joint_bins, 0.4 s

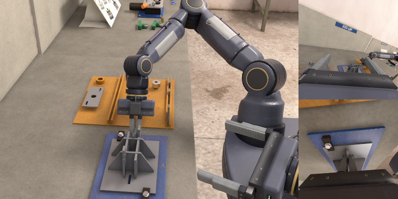R joints 34 55 60 105 -50 50 -44, 453 -54 44, -1 50 -87, -100 -1 0, 5. L joints 38 -32 -32 134 61 84 72, 262 309 323, 88 -47 -7, -44 -86 26, 110. Torso joints 506. Base. Camera 356 801 736, 5 -84 -54, -100 -7 2

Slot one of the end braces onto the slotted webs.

127 130 126 128 126 126 128 1 128 128 128 128 128 128 128 255 128 128 128 128
